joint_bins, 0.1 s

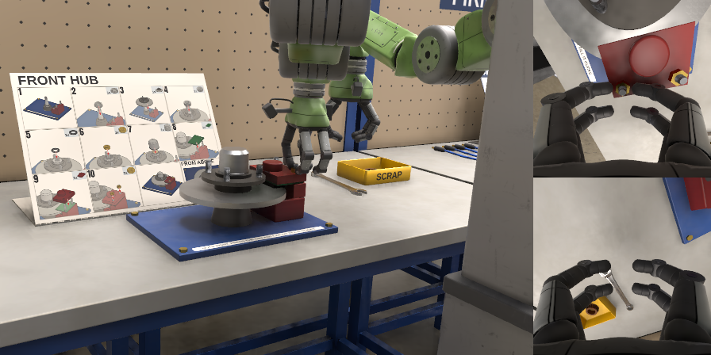R joints 10 10 48 49 130 135 60, 568 -282 139, 0 0 -100, 50 86 0, 26, tips 19 -21 131, 18 21 130, -18 21 130, -18 -21 130. L joints -37 11 49 36 41 -120 -116, 485 -106 101, -1 0 -100, 97 -24 -1, 23, tips 18 19 130, 18 -20 130, -18 -19 130, -18 20 130. Torso joints 843. Base. Camera -407 579 364, 81 -54 -24, -55 -84 5

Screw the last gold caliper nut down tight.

128 128 128 128 128 128 128 53 128 128 128 128 128 128 128 128 128 128 128 128 128 128 128 128 128 128 128 30 128 126 128 128 130 128 128 130 128 128 126 128 128 128 128 128
